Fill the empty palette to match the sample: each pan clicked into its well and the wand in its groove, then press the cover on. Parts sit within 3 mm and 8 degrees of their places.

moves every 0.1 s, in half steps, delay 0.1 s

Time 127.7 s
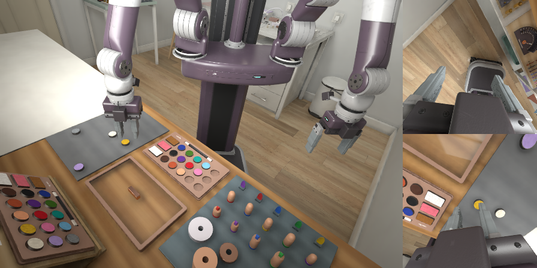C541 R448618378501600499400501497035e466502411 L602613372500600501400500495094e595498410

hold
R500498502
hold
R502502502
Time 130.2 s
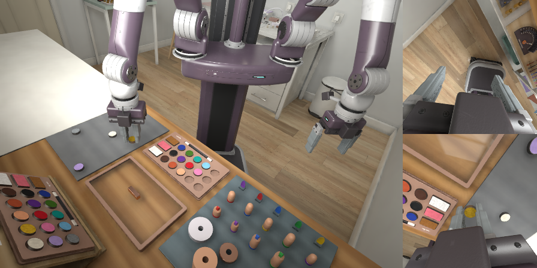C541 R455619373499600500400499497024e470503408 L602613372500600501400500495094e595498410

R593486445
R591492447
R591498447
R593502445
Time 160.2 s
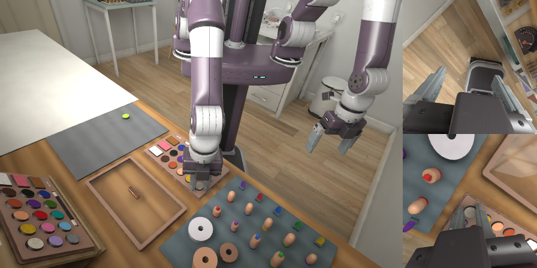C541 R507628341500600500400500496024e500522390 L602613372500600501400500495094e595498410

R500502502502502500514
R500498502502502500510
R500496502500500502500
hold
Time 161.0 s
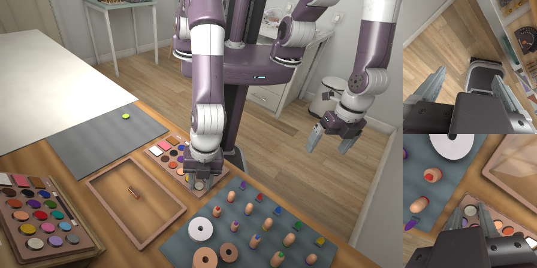C541 R507626341499600500400499496034e500520391 L602613372500600501400500495094e595498410

R457444492500472500500
R439452489500468500500
R429460486500466500500
R428468483500466500500
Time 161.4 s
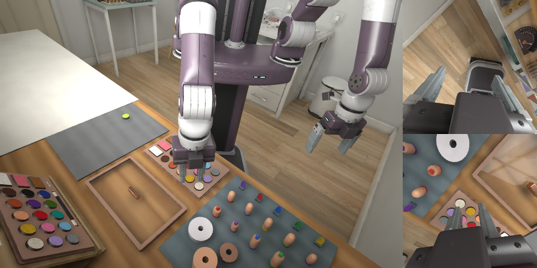C541 R499615339500600500403500478034e495514393 L602613372500600501400500495094e595498410

R426476483500464500500
R427484485500464500500
R427490485500464502500
R427496485500466502500
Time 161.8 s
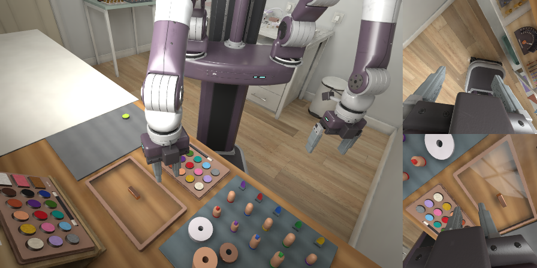C541 R484610336501600500411501454034e487514393 L602613372500600501400500495094e595498410

R429502486500466500500
R432506484500466500500
R443510488500470500500
R459512493498474502500
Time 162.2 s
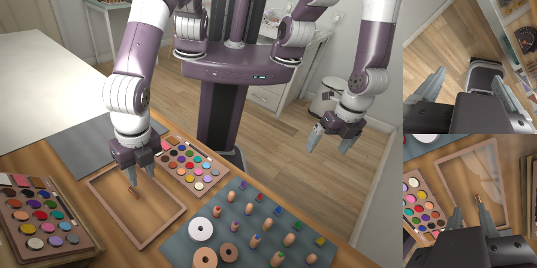C541 R469611332501600500426501433034e479518391 L602613372500600501400500495094e595498410

R480508497498486502500
hold
hold
hold
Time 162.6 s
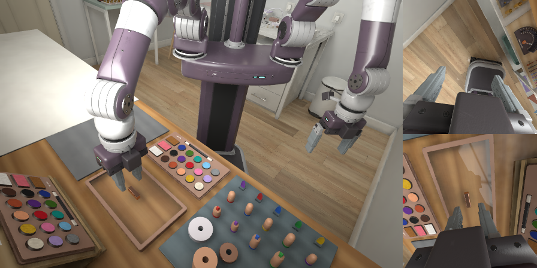C541 R463613331500600500434500425034e476521390 L602613372500600501400500495094e595498410

R500498502
R499504504500500500494
R503534507500502500500
R506564511500504500500
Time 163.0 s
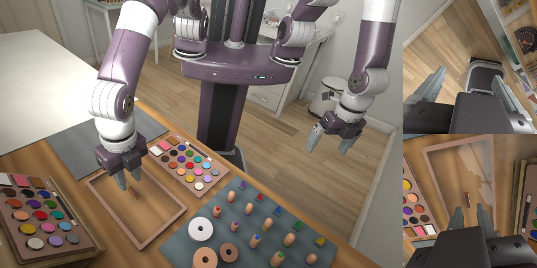C541 R463614331500600500434500425028e476521390 L602613372500600501400500495094e595498410

R505564509
R503548507
R502522502
hold
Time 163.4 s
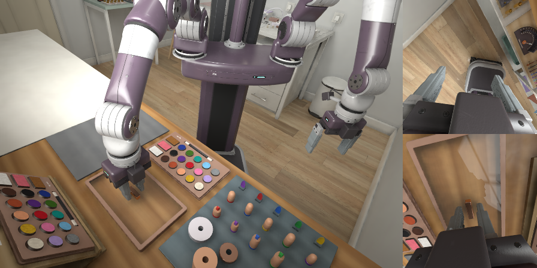C541 R464626332500600500433500426028e476527387 L602613372500600501400500495094e595498410

hold
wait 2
R500498502500500500472
hold
hold
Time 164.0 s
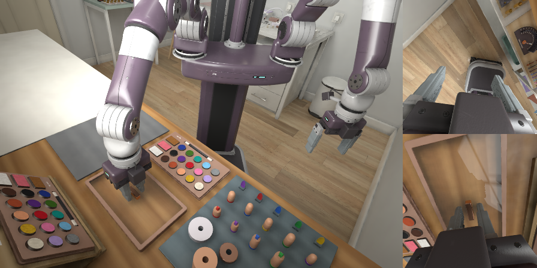C541 R464626332500600500433500426028e476528387 L602613372500600501400500495094e595498410

hold
R500496502
R500482502
R502468502
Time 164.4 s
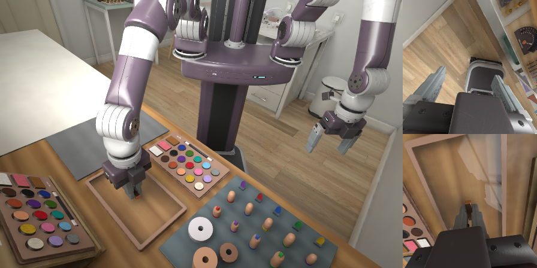C541 R464626332500600500433500426011e476528387 L602613372500600501400500495094e595498410

R510460512
R522460524
R539462543
R553470558
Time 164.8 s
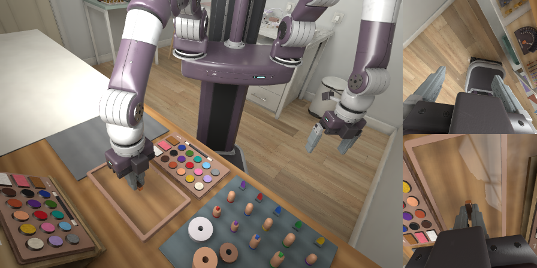C541 R467618335500600500433500426011e477521390 L602613372500600501400500495094e595498410

R563478570
R564484572
R564490572
R564496572
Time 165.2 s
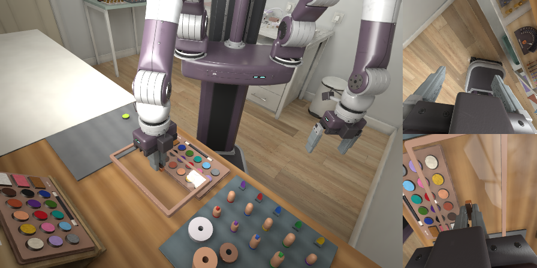C541 R480615349500600499433499426011e484509397 L602613372500600501400500495094e595498410

R564502572
R563506570
R551512558500498500500
R535516541
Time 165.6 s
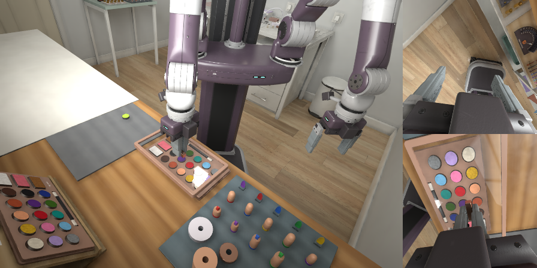C541 R491615361500600499433499426011e491503404 L602613372500600501400500495094e595498410

R519510522
hold
R500498502
hold
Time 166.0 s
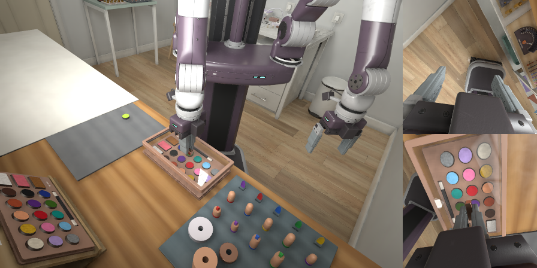C541 R496618367500600499433499425011e494502406 L602613372500600501400500495094e595498410

R500500502
R498512502
R496524501500498500500
R496526501
R500520502
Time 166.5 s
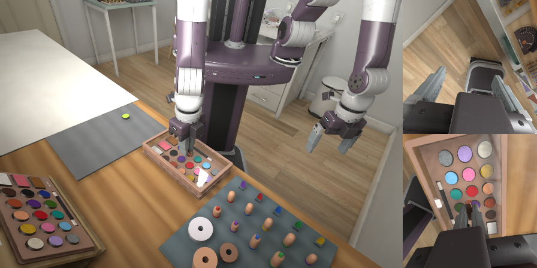C541 R496621367500600500434500425011e494504404 L602613372500600501400500495094e595498410

R500514502
R500510502
R500510502
R502510502
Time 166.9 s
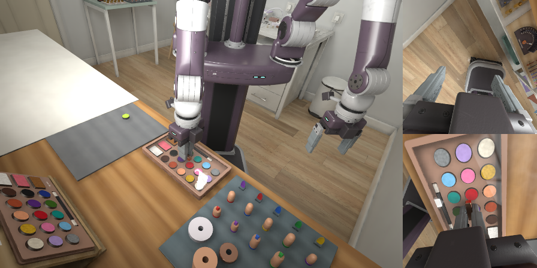C541 R495624367500600500434499425011e494507402 L602613372500600501400500495094e595498410

R500508502
hold
hold
hold
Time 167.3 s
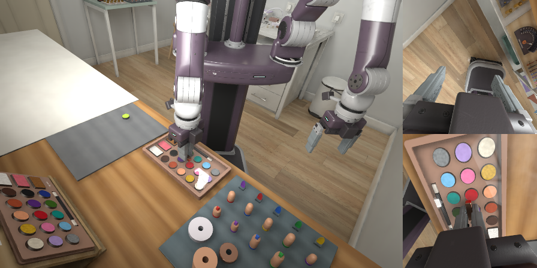C541 R495625367500600499434499425011e494508402 L602613372500600501400500495094e595498410

R500498502
R500490502
hold
R500490502
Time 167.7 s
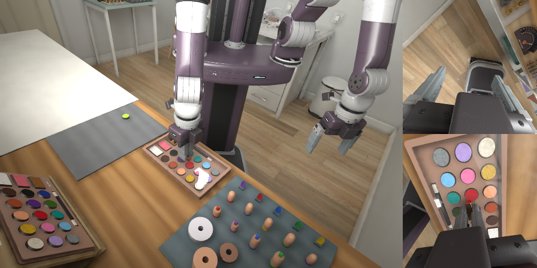C541 R495625367500600500434500425011e494507402 L602614372500600501400500495094e595498410

hold
hold
hold
R500498500
R500502502
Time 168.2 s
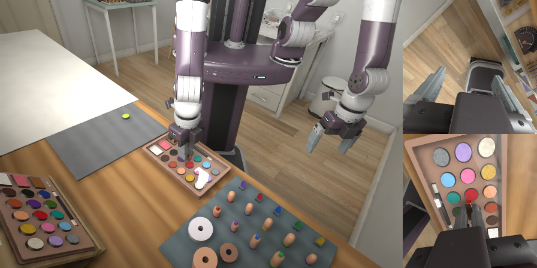C541 R495624367500600500434500425011e494507402 L602613372500600501400500495094e595498410

R502502502
hold
hold
hold
R500500502500500500534
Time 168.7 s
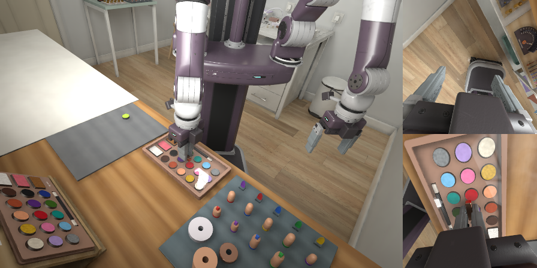C541 R495625367500600499434499425011e494507402 L602613372500600501400500495094e595498410

hold
hold
hold
R500488502
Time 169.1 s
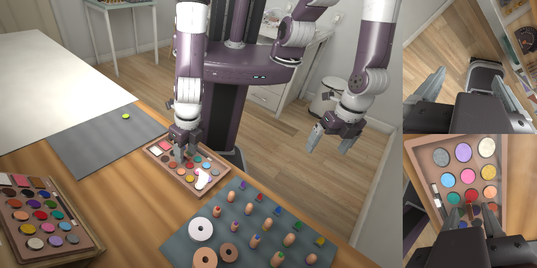C541 R495625367500600500434499425045e494508402 L602613372500600501400500495094e595498410

R500472502
R502446502
R503422505
R505412507
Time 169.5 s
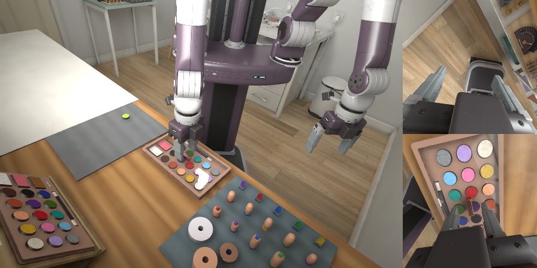C541 R495620367500600499434499425045e494504405 L602613372500600501400500495094e595498410

R508422514
R512438514
R514456515
R513468517
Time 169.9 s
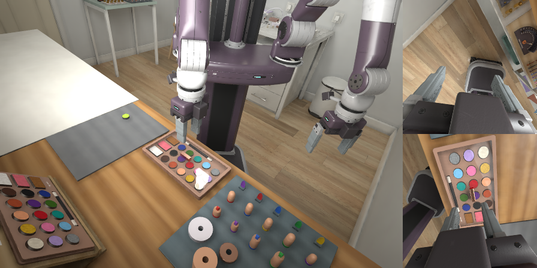C541 R497604369500600499434499425045e494493414 L602613372500600501400500495094e595498410

R511478516
R510488514
R508494512
R505496507
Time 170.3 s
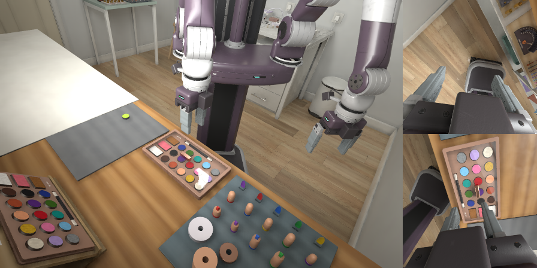C541 R500599371500600499434499425045e495490418 L602613372500600501400500495094e595498410

hold
hold
R500500502
hold
hold
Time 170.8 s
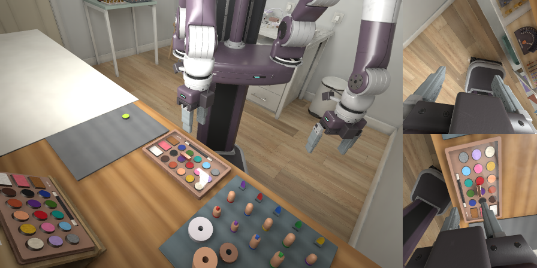C541 R500599372500600500434500425045e495490419 L602613372500600501400500495094e595498410

R500498502
hold
hold
hold
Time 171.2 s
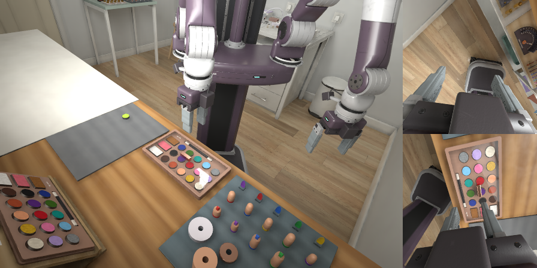C541 R500599372500600500434500425045e496490419 L602613372500600501400500495094e595498410

hold
hold
hold
hold
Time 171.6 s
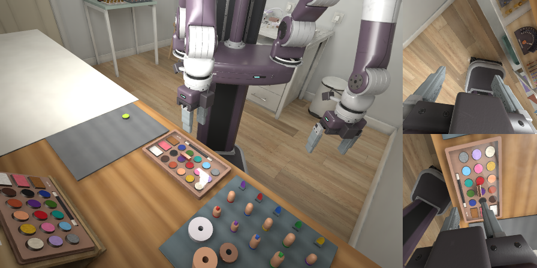C541 R500599372500600500434500425045e496490419 L602613372500600501400500495094e595498410

done
